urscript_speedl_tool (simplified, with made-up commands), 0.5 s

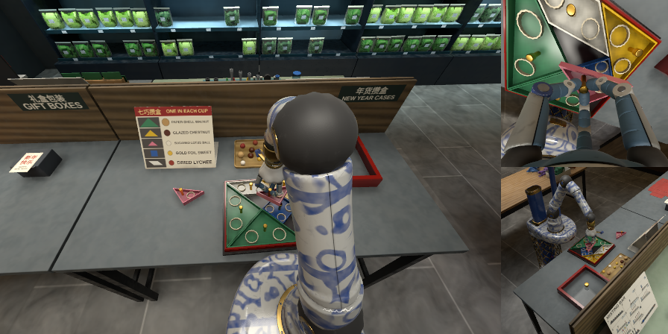R 73 628 432, 0 100 0, 100 0 3, 9, tips 0 -14 144, 10 6 144, -11 6 144. Base. Camera 750, 0 76 65, 100 0 0

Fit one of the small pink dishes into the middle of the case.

speedl(in_tool([0.042, -0.089, 0.068, 0.02, 0.01, 0.28]), a=5)
rq_move(255)
set_thumb([0.000, 0.000, 0.000])
set_index([0.000, 0.000, 0.000])
set_middle([0.000, 0.000, 0.000])
set_base([0.000, 0.000, 0.000])
